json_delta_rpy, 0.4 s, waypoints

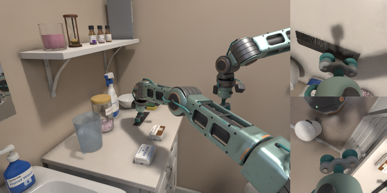R 457 43 168, 0 0 -100, 0 100 0, 40. L 814 272 33, 34 0 -94, -67 71 -24, 40. Camera -42 615 501, 85 -38 -35, -42 -90 -4

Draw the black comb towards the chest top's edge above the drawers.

{"right": {"position": {"x": -0.2, "y": -0.1, "z": -0.3}}, "left": {"position": {"x": -1.7, "y": 0.1, "z": -14.8}, "rotation": {"roll": 0.1, "pitch": 0.4, "yaw": -0.1}}}
